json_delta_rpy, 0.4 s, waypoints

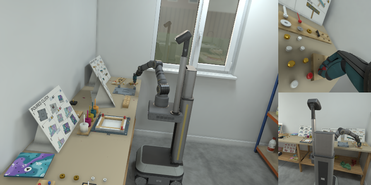R 354 -502 852, -1 0 -100, 50 -86 0, 3, tips 13 30 104, 17 46 105, 4 47 106. Base. Camera 227 1973 1625, 2 -94 -34, -99 -6 9

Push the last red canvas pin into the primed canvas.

{"arm": {"position": {"x": 0.1, "y": 0.7, "z": 14.6}, "grip": 0.00, "thumb": {"thumb_x": 0.9, "thumb_y": 7.5, "thumb_z": -2.3}, "index": {"index_x": 0.0, "index_y": -3.8, "index_z": -1.5}, "middle": {"middle_x": 0.4, "middle_y": -3.5, "middle_z": -1.1}}, "base": {"forward": 0.1, "left": -0.2, "turn_left": 0.0}}
